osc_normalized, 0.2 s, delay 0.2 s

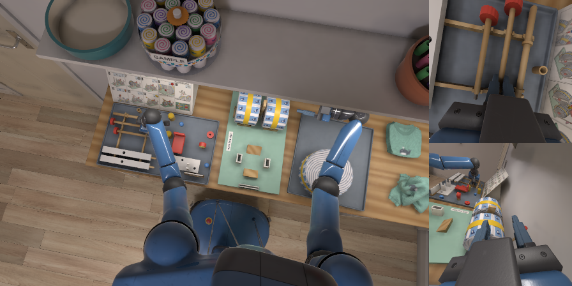R 679 -162 253, 15 96 -23, 86 -1 52, 50. L 514 548 28, 0 42 -91, 100 0 -1, 11. Base. Camera 209 128 1312, 22 4 -98, 18 -98 0

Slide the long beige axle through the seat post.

[0.000, 0.000, 0.000, 0.000, 0.000, 0.000, -0.07, 0.003, -0.003, 0.088, -0.008, 0.002, 0.001, 0.99, 0.000, 0.000, 0.000]
